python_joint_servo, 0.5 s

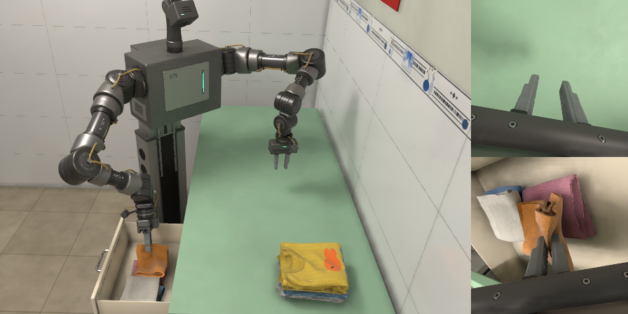R joints 67 49 -123 118 -46 -64 97, 389 -363 730, 42 -21 -88, -68 57 -46, 8. L joints 100 32 -118 114 -66 -1 -40, 470 231 906, 0 0 -100, -50 -86 0, 32. Torso joints 756. Base. Camera 1432 -854 1838, -64 55 -53, 64 77 3
right.servo_j([1.164, 0.851, -2.149, 2.065, -0.797, -1.113, 1.688])
right.gripper.move(0.008)
left.servo_j([1.750, 0.552, -2.059, 1.987, -1.149, -0.015, -0.704])
left.gripper.move(0.032)
torso.move(0.756)
base.move(0.000, 0.000, 0.000)

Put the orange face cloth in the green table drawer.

right.servo_j([1.073, 0.840, -2.138, 1.984, -0.620, -1.086, 1.528])
right.gripper.move(0.004)
left.servo_j([1.752, 0.553, -2.059, 1.987, -1.149, -0.014, -0.704])
